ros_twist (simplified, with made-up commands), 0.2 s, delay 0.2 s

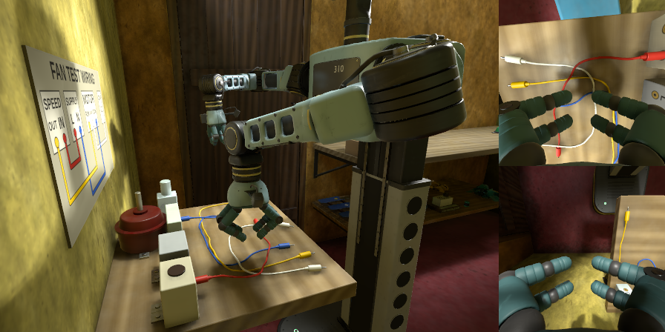R 360 -333 175, -7 0 -100, 0 100 0, 22, tips 19 -19 109, 19 19 109, -19 19 109, -19 -19 109. L 409 143 64, 1 9 -100, 99 -10 0, 22, tips 19 19 109, 19 -19 109, -19 -20 109, -19 19 109. Base. Camera 576 640 376, -31 -91 -27, -94 33 -2

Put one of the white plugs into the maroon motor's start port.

right_twist: {linear: {x: 0.001, y: -0.002, z: -0.001}, angular: {x: 0.00, y: 0.00, z: 0.00}}
right_gripper: {position: 0.023}
right_thumb: {thumb_x: 0.000, thumb_y: 0.000, thumb_z: 0.000}
right_index: {index_x: 0.000, index_y: 0.000, index_z: 0.000}
right_middle: {middle_x: 0.000, middle_y: 0.000, middle_z: 0.000}
right_ring: {ring_x: 0.000, ring_y: 0.000, ring_z: 0.000}
left_twist: {linear: {x: -0.073, y: -0.104, z: -0.006}, angular: {x: -0.01, y: -0.01, z: -1.74}}
left_gripper: {position: 0.022}
left_thumb: {thumb_x: 0.000, thumb_y: 0.000, thumb_z: 0.000}
left_index: {index_x: 0.000, index_y: 0.000, index_z: 0.000}
left_middle: {middle_x: 0.000, middle_y: 0.000, middle_z: 0.000}
left_ring: {ring_x: 0.000, ring_y: 0.000, ring_z: 0.000}
cmd_vel: {linear: {x: 0.000, y: 0.000}, angular: {z: 0.00}}
